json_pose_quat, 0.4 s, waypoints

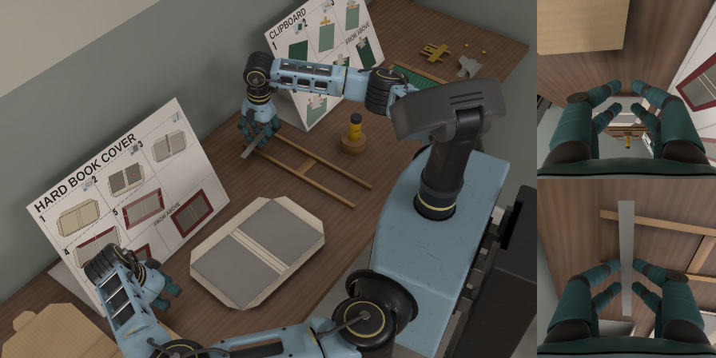R 574 -335 60, 1 -1 -100, -100 2 -1, 14, tips 19 -15 131, 19 15 131, -19 15 131, -19 -15 131. L 513 178 66, -12 -45 -88, 97 -25 0, 12, tips 19 14 131, 19 -14 131, -19 -14 131, -19 14 131. Base. Camera -27 714 1205, 32 -59 -74, -88 -48 0
{"right": {"position": [0.574, -0.335, 0.060], "rotation": [0.001, -0.699, 0.715, -0.007], "gripper": 0.014, "thumb": [0.019, -0.015, 0.131], "index": [0.019, 0.015, 0.131], "middle": [-0.019, 0.015, 0.131], "ring": [-0.019, -0.015, 0.131]}, "left": {"position": [0.513, 0.178, 0.066], "rotation": [0.147, 0.767, 0.595, -0.191], "gripper": 0.012, "thumb": [0.019, 0.014, 0.131], "index": [0.019, -0.014, 0.131], "middle": [-0.019, -0.014, 0.131], "ring": [-0.019, 0.014, 0.131]}, "base": [0.000, 0.000, 0.000]}

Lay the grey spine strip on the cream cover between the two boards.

{"right": {"position": [0.509, -0.218, 0.063], "rotation": [-0.001, -0.865, 0.501, -0.002], "gripper": 0.012, "thumb": [0.019, -0.014, 0.130], "index": [0.019, 0.014, 0.130], "middle": [-0.019, 0.013, 0.130], "ring": [-0.019, -0.013, 0.130]}, "left": {"position": [0.513, 0.179, 0.066], "index": [0.019, -0.014, 0.132], "middle": [-0.019, -0.014, 0.132]}}
